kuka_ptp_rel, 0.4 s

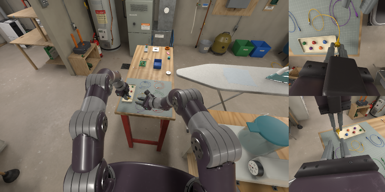R joints -18 42 42 67 117 44 13, 559 121 114, 40 78 -48, 92 -32 24, 24. L joints 8 55 17 58 18 44 -128, 609 218 83, 14 -19 -97, -94 29 -20, 18. Torso joints 771. Camera 21 12 792, 65 8 -75, 13 -99 0

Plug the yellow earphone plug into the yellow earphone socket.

R: PTP_REL {A1 6.49, A2 -12.69, A3 1.91, A4 13.58, A5 -9.59, A6 -2.73, A7 1.77}
L: PTP_REL {A1 -5.43, A2 2.38, A3 -2.62, A4 -1.61, A5 -4.86, A6 -0.10, A7 32.83}
L: GRIP(0.4)
